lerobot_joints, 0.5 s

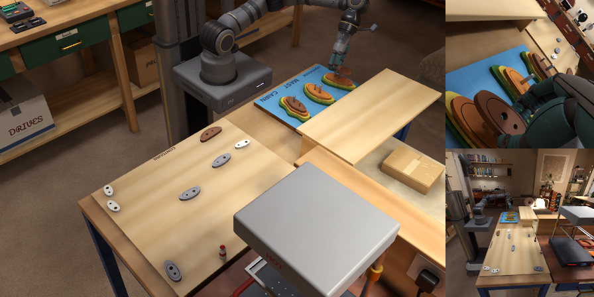R joints -90 70 -90 76 33 96 90, 418 246 92, 0 0 -100, 17 -99 0, 29, tips 13 19 104, 18 60 105, 3 60 105. Torso joints 481. Base. Camera 1123 -888 916, -55 47 -69, 66 75 -2
{"j1.pos": -89.8, "j2.pos": 70.2, "j3.pos": -90.2, "j4.pos": 75.6, "j5.pos": 33.5, "j6.pos": 96.0, "j7.pos": 89.7, "grip.pos": 36, "thumb_x.pos": 12.7, "thumb_y.pos": 18.6, "thumb_z.pos": 104.1, "index_x.pos": 17.7, "index_y.pos": 60.0, "index_z.pos": 105.2, "middle_x.pos": 3.1, "middle_y.pos": 59.8, "middle_z.pos": 105.1, "t1.pos": 481.0, "forward.pos": 0.0, "left.pos": 0.0, "turn_left.pos": 0.0}

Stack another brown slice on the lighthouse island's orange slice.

{"j1.pos": -90.2, "j2.pos": 71.2, "j3.pos": -89.1, "j4.pos": 77.0, "j5.pos": 34.3, "j6.pos": 94.3, "j7.pos": 90.4, "grip.pos": 17, "thumb_x.pos": 14.5, "thumb_y.pos": 38.4, "thumb_z.pos": 98.4, "index_x.pos": 17.1, "index_y.pos": 45.4, "index_z.pos": 101.3, "middle_x.pos": 3.4, "middle_y.pos": 52.6, "middle_z.pos": 103.1, "t1.pos": 481.1, "forward.pos": 0.0, "left.pos": -0.1, "turn_left.pos": 0.0}
